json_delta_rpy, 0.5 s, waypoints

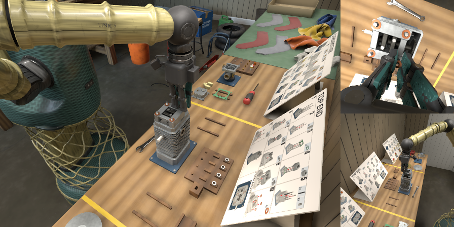R 723 -190 245, 0 0 -100, 24 97 0, 11. Base. Camera 877 -678 655, -27 70 -66, 94 33 -4

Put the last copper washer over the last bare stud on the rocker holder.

{"arm": {"position": {"x": -0.8, "y": 0.7, "z": -4.2}, "grip": 0.08}}
